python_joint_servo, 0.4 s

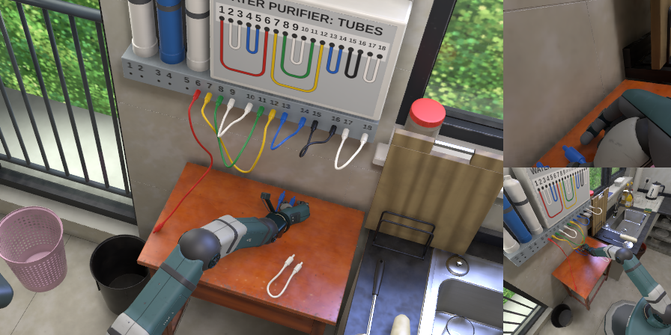R joints 15 60 78 -17 68, 827 -162 24, 70 39 -60, 47 -88 -4, 15, tips 15 26 124, 16 68 125, 6 44 75. Torso joints 513. Base. Camera -333 -455 1649, 59 22 -78, 40 -91 4
arm.servo_j([0.255, 1.039, 1.355, -0.298, 1.180])
arm.gripper.move(0.015)
arm.move_thumb(0.015, 0.026, 0.124)
arm.move_index(0.016, 0.068, 0.125)
arm.move_middle(0.006, 0.044, 0.075)
torso.move(0.513)
base.move(0.000, 0.000, 0.000)

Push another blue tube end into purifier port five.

arm.servo_j([0.249, 1.081, 1.315, -0.303, 1.183])
arm.move_index(0.015, 0.068, 0.125)
